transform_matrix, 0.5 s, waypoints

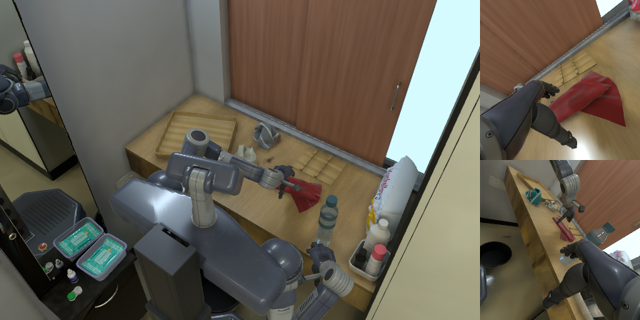R 293 -231 932, 15 15 -98, 71 67 21, 96, tips 15 -12 123, 21 105 125, 4 106 125, -13 107 122, -28 104 102. L 594 65 874, 19 3 -98, -97 -15 -19, 96, tips 15 12 123, 21 -106 124, 4 -107 126, -12 -107 122, -28 -105 102. Base. Camera -453 -498 2235, 55 43 -72, 60 -80 -1
right matrix: -0.689 0.709 0.150 0.293 0.725 0.672 0.149 -0.231 0.005 0.212 -0.977 0.932; gripper: 0.096; thumb: 0.015 -0.012 0.123; index: 0.021 0.105 0.125; middle: 0.004 0.106 0.125; ring: -0.013 0.107 0.122; little: -0.028 0.104 0.102
left matrix: 0.151 -0.971 0.186 0.594 -0.989 -0.148 0.028 0.065 0.000 -0.189 -0.982 0.874; gripper: 0.096; thumb: 0.015 0.012 0.123; index: 0.021 -0.106 0.124; middle: 0.004 -0.107 0.126; ring: -0.012 -0.107 0.122; little: -0.028 -0.105 0.102
base: 0.000 0.000 0.000

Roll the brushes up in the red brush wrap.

right matrix: -0.688 0.709 0.151 0.293 0.725 0.672 0.150 -0.231 0.005 0.212 -0.977 0.932; index: 0.021 0.106 0.124; ring: -0.013 0.106 0.122; little: -0.028 0.105 0.102
left matrix: 0.178 -0.984 0.007 0.659 -0.984 -0.178 0.003 0.062 -0.002 -0.007 -1.000 0.854; ring: -0.012 -0.107 0.121
